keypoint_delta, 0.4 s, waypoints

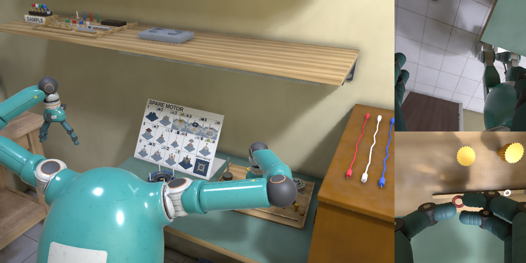R 230 919 1157, 2 100 -1, 91 -2 -41, 4, tips 0 -13 128, 12 10 130, -12 6 129. L -565 720 1311, 0 100 0, 98 0 -22, 126, tips 0 75 145, 12 -74 147, -12 -74 147. Camera 1815, 0 46 89, 100 0 0

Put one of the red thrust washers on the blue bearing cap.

R374441587505501498496501500t500502499i500497499m500500500 L500500501
